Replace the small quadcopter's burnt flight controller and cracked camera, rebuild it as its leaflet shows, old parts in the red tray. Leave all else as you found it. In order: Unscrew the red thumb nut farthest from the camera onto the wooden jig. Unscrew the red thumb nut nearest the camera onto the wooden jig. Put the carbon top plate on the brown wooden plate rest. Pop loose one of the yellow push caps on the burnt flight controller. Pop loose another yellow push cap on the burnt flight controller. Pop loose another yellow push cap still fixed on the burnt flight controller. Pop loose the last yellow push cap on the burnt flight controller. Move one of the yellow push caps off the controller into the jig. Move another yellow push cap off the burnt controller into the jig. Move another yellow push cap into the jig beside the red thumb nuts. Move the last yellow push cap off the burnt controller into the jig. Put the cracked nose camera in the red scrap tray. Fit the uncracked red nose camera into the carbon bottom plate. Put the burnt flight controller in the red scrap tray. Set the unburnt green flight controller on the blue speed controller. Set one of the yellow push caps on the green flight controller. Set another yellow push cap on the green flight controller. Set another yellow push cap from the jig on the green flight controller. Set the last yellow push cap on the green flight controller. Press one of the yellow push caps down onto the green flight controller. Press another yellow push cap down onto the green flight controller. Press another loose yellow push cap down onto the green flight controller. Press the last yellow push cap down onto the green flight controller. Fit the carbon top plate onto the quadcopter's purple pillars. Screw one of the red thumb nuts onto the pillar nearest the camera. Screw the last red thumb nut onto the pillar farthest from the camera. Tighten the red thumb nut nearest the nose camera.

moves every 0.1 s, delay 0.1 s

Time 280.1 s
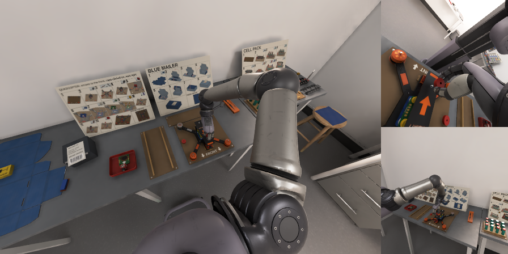C556 R524646331500600500511500401018t513523604i520554606m506554605r491536547e554556311 E478555

R499513500
R499516500
R499515500500501500500
R499510499
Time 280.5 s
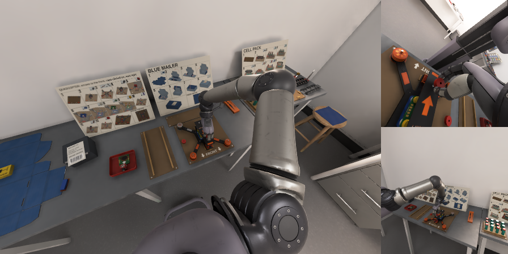C556 R524649331500600500511500401018t513523604i520554606m506554605r491536547e553557312 E478555

hold
hold
hold
R499500499500513500500t501514496m499495498r500501500
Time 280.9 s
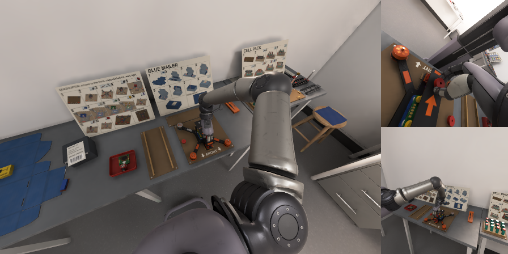C556 R524652332500600500510500400018t513523604i520554606m506553605r491536547e552559312 E478555

R499500499500528500500
R500500499500548500500t501515496i499492497
R500500499500563500500
R500500499500574500500
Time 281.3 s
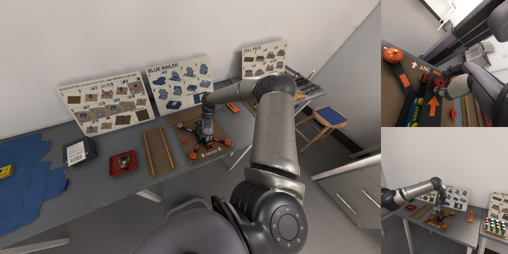C556 R524652332500600500487500401018t513523604i520554605m505553605r491537547e556559311 E478555

R499500499500579500500
R499500499500581501500
R499500498500581501500
R498500498500581501500
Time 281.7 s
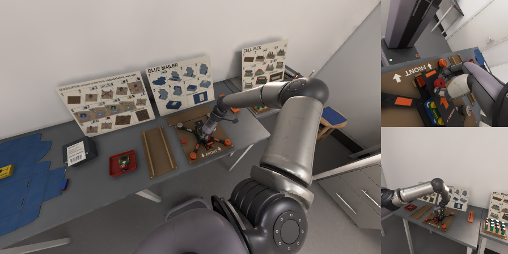C556 R524652332501600501420501440018t512523604i521554605m505554605r491537547e571558304 E478555

R498500498500581501500
R498499499500581502500t504515496
R498499499500582501500
R499499499500582501500
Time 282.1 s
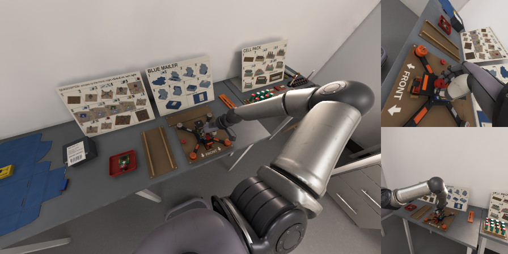C556 R523652332501600500402500522018t511522604i520553605m505553604r491537547e580552295 E478555

R499500499500581500500e481489510
R500500499500581500500t506516496i498494499
R500500499500581499500
R500500498500581499500
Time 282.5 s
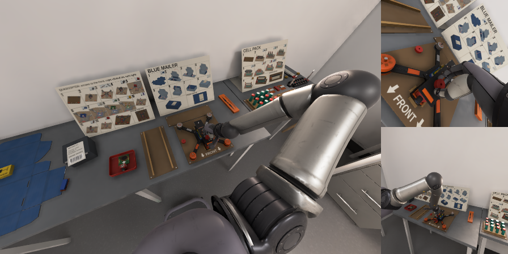C556 R523652332499600500454500589018t511522605i520552605m505552604r491537547e575547296 E478555

R500500498500580498500
R499500498500580498500e457517531
R499500498500580499500
R498500498500581499500
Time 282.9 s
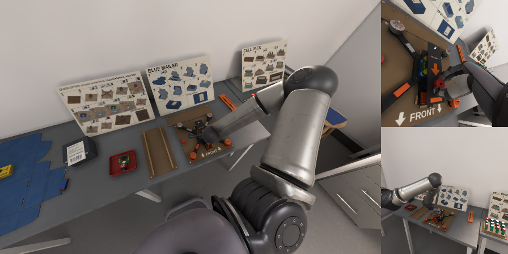C556 R524652332499600500538500593018t513522605i519553605m505552604r491537547e564551305 E478555

R498500498500581499500
R497500499500581499500
R497500499500581500500t503516495m500497499
R497500499500581500500
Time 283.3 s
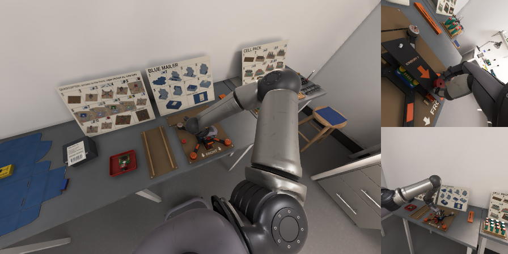C556 R525652332500600501595500531018t514522605i519553606m505552604r491537547e554557311 E478555

R497500499500581500500
R498500499499581500500
R498500499499579500500t502512497i500494498m500498499
R498500499500570501500t500504499i500498499m500499499
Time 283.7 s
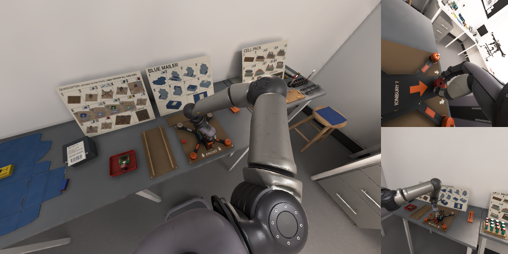C556 R524652331500600501586500448018t513522604i519554606m505553605r491537547e552563313 E478555

R499500499500555500500t500499500i500501500m500501500
R499500499500525500500t500498500i499502500m500502500
R499499500500494500500t501497500i499504500m500503500
R498499500500462501500t501497500i500505500m500504500
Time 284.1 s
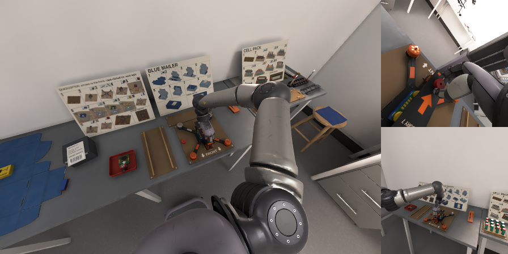C556 R524652331500600500539500408022t512520605i520555605m505554605r491537547e557566312 E478555

R498499500500440501500t501496500i500506500m500506501r500499504
R498499500500428500500t500499500r500497505
R499499500500422500500i501502500r500498506
R499499500500420500500r500499504e497484497
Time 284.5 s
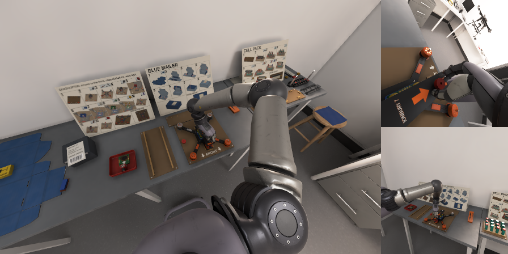C556 R524652331500600500578500437031t513516605i519561605m505560605r491535550e553564313 E478555

R499499499500420500500r500500503
R499499499500420500500r500500502
R498498499500420500500
R498498499500420500500
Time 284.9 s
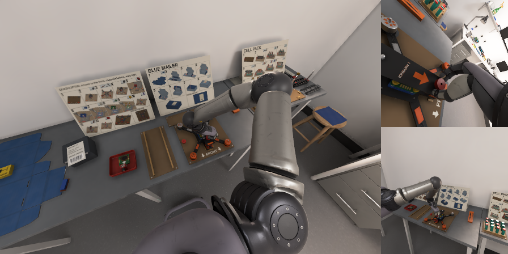C556 R524652332499600500598501518031t513517605i520561605m505561605r491534555e553558312 E478555

R497499498500419500500
R498499498500419500500e544486475
R497499497500419500500
R497499497501420500500
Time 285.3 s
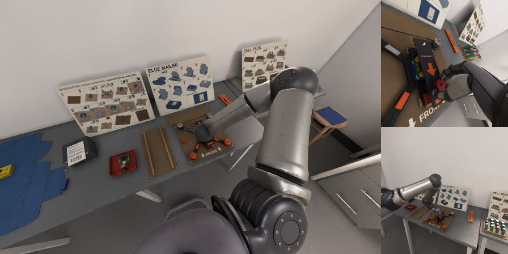C556 R524652332500600499550501587031t513517605i520561605m505561605r491534555e562552307 E478555

R497499497501419500500
R498499497501419500500
R499499497501419500500
R501500498500419500500
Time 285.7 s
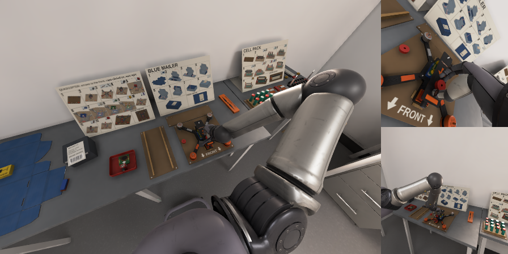C556 R523652332499600500467500594031t513517605i520561605m505561605r491534555e574548298 E478555

R502500498500419499500
R504500499500419499500e510523503
R504500500500420499500e500526513
R504499501500420500500e486524523
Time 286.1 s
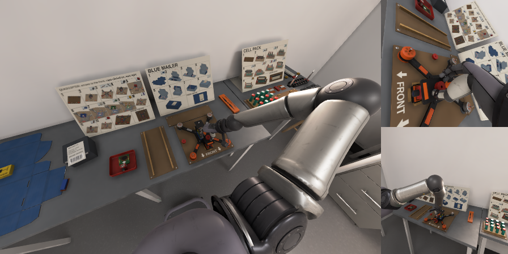C556 R522652331500600500406500535031t513517605i520561605m505561605r491534555e580552294 E478555

R502499501500420500500e473521530
R501499500499420500500
R499499499499420500500
R499499499499420500500
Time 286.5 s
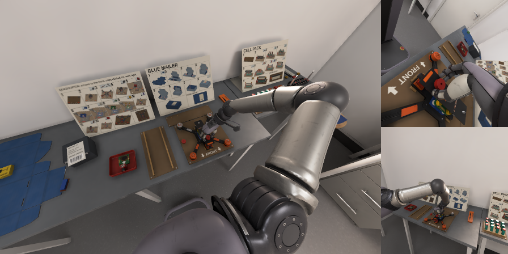C556 R524652332501600501412501452031t513517605i520561605m505561605r491534555e574558302 E478555

R498499499499421500500t500505500i500495500m501495500
R498499499499430500500i500494500
R498499499499443500500t499505500i500494500m500494500
R499499499499463500500t499505500i500494500m500494500
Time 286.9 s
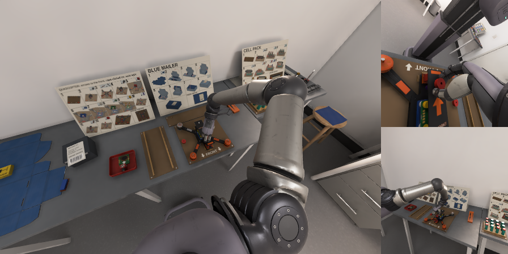C556 R524652331500600501478501403024t513520605i520557606m506557606r491534555e559560310 E478555

R500499499499480500500t500505500i500499500m500494500
R500499499t500501499i499497499m500499499
Rt500506498i499495498m500497498
Rt501511497i499493498m500495497r500500497
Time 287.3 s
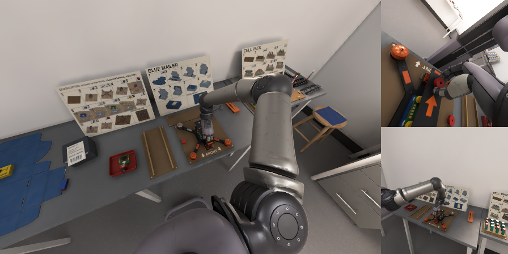C556 R524652332499600500510500400020t513522605i520556606m505553606r491534555e553560312 E478555

hold
R500499499500502500500
R500499499500513500500r500500498
R500499499500528500500r500500498
